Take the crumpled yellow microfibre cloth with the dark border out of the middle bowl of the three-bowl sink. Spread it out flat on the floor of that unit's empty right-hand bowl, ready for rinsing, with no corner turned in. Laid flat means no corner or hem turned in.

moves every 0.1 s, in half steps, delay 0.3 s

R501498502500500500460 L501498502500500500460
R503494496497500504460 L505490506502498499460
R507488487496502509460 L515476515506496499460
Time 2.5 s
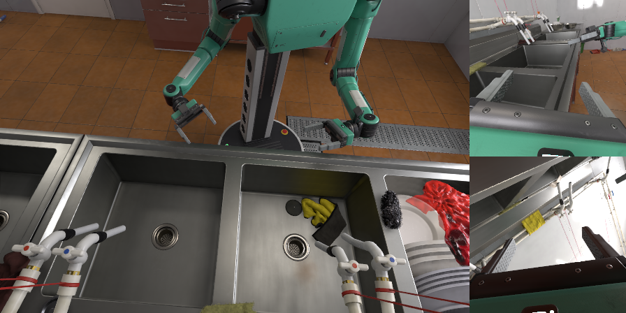C556 R479688401558507419578466552110e490667526 L579680392403506475478529593110e637692497

R513478477493504517466 L526462525511494499460
R519470467489504526500 L536448533512490498470
R523466461489504531500 L541438539515488499500
R522466459487504532500 L543432543517488498500
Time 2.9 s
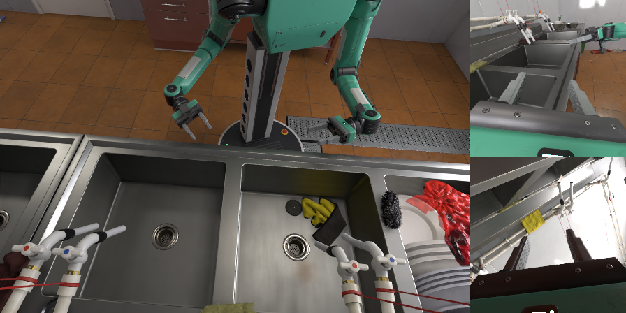C556 R480686399556509418581473552044e491667526 L582675394404508473476525594049e640691500

R520466460487504532500 L545432542519488497500
R519466458489504531500 L544432540518488500500e532490526
R521464458489506531500 L544432540518488500500e530490523
R522464459487506532500 L541436539517490498500e532488517
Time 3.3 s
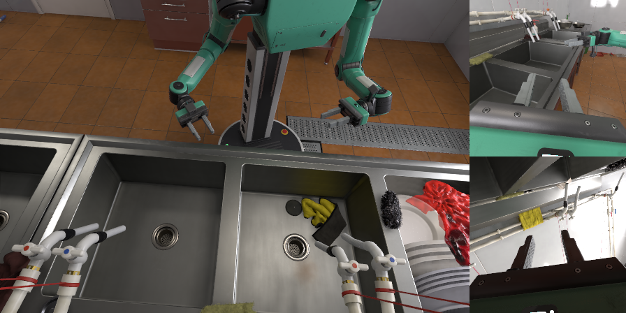C556 R485679390552513415586497552044e491670523 L591662403407514466468514594040e647690508

R518468466489504526500 L534446534514492497500e533488512
R514476475492502520500 L527458526511494499500e527490508
R508486485495502512500 L516472518507496501500e516494505
R502492495 L506486508503498501500e505500502
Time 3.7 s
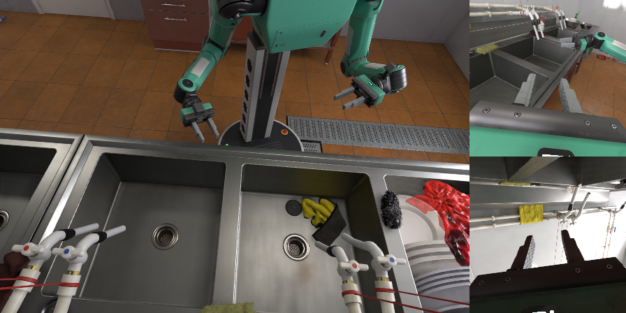C556 R489672381545517412585520548044e489673518 L599649411410520461461503592040e654687512

Le500502500
hold
hold
hold
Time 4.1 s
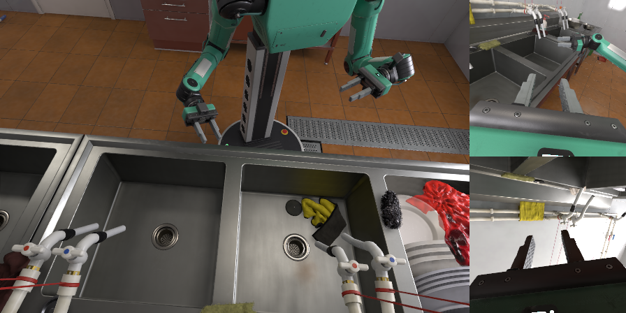C556 R491670379544517412585525547044e489674516 L602646413411521460459500591040e656686512

hold
R499500503
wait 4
R501496497499500503500
R502494490497498506500
R501492481493498508500
R500490475490498512500e479512477
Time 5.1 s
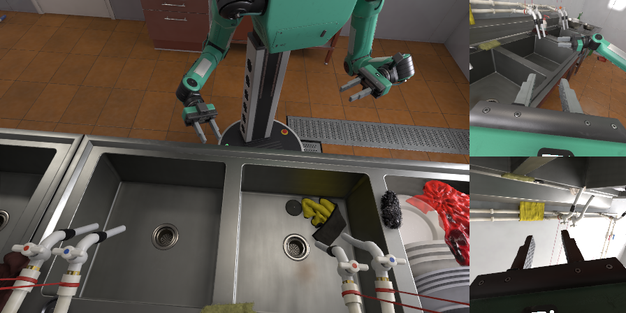C556 R490671379544517412585525547044e489674517 L602646413411521460459500591040e656686512

R501486468490498515500e471512470
R504480460487498518500e465514464
R504476453484496522500e462516454
R504470448482496525500e457516448 L499500503
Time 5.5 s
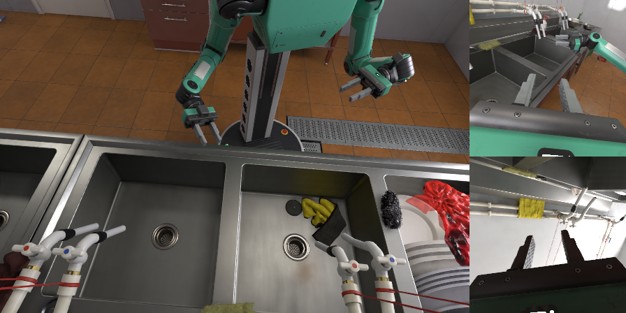C556 R491669375544516411582534547044e487676513 L602646413411521460459500591040e656687512

R505464441479496529500e452516439
R507456435474498532500e449514432
R509450432473498535500e446510427
R511442431470498538500e443506417
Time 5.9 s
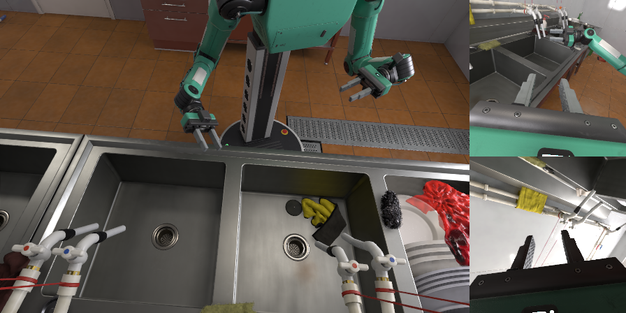C556 R492663362544512411571556542044e476680500 L602646413411521460459500591040e656686512

R518438427467496540500e441502409
R536448422467494540500e442498397
R570480418476486535500e451496390
R602532428493476526500e472496395
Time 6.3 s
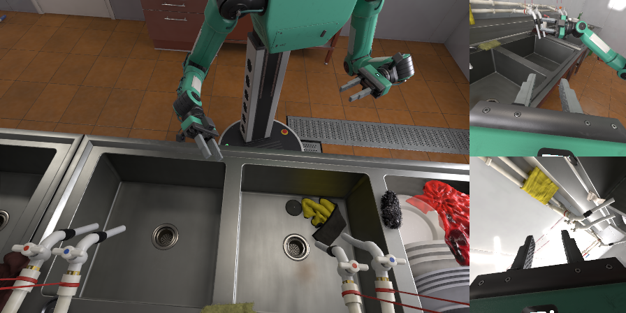C556 R494653348543505410555578531044e467682487 L602646413411521460459500591040e656686512

R627572445508470519500e491498405
R645586462515466515500e502500409
R660570477515464515500e512500403
R666536494510462515500e522498400
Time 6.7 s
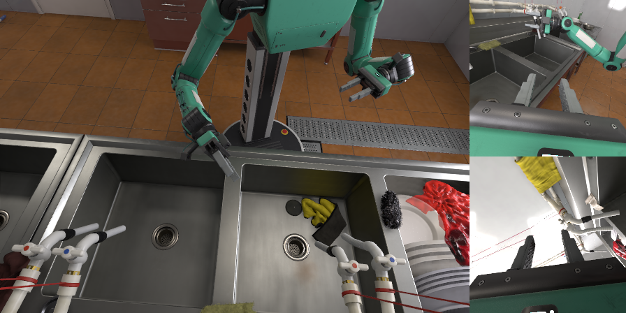C556 R515656331556506417530592527044e458681460 L601646413411521460459500591040e656686512

R672506509506460515500e531496396
R665484522503460514500e534492396
R656474531501460515500e537484395
R648474537500462518500e537476395
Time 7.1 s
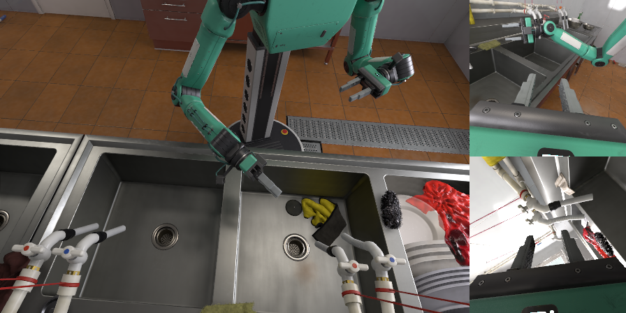C556 R549665328574519436510592538044e462681440 L601646413411521460459500591040e656686512

R637476541498464522500e538468396
R625480545495466525500e539462398
R611486548493466531500e537456399
R595492547492470531500e536450405
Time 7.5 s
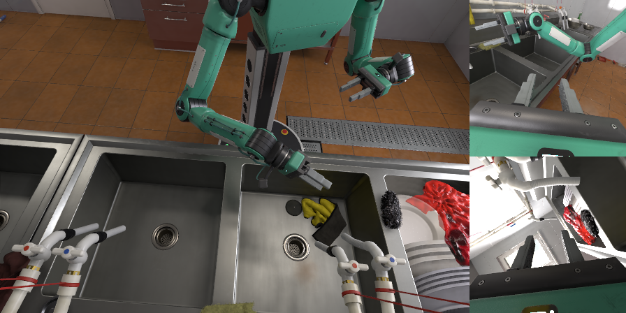C556 R577661333585527455491592538044e468678423 L602646413411521460459500591040e656686512

R581494543490472532500e534444410
R567500537489476535500e532438415
R552504531487480536500e532434420
R538508525485484537500e527432427
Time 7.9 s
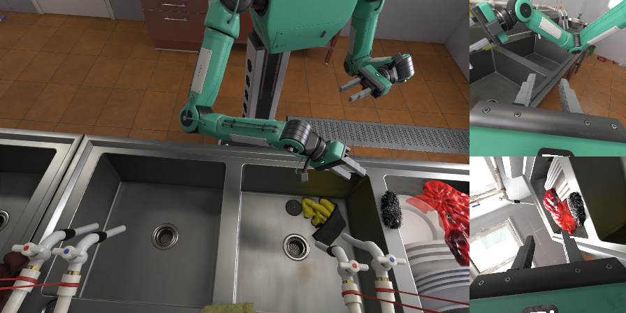C556 R600658343585546473460588525044e477666399 L602646413411521460459500591040e656686512

R524510517485486535500e526432434
R513510507483488536500e523430441
R503510501483492536500e521430446
R496506493482494534500e520428451
